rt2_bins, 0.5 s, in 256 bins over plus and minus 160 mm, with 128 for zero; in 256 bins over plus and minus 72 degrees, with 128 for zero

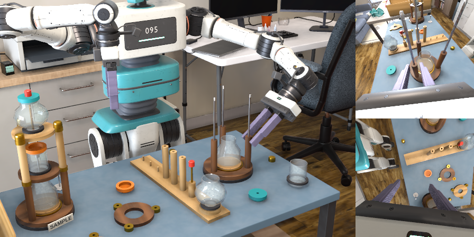R 380 -251 260, 0 0 -100, 95 -30 0, 100. L 586 112 119, -4 -77 -64, -100 5 0, 34. Base. Camera 1709 -756 779, -81 44 -39, 49 87 -2

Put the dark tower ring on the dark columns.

0 162 120 116 128 128 112 56 125 159 152 132 128 128 188 128 128 128
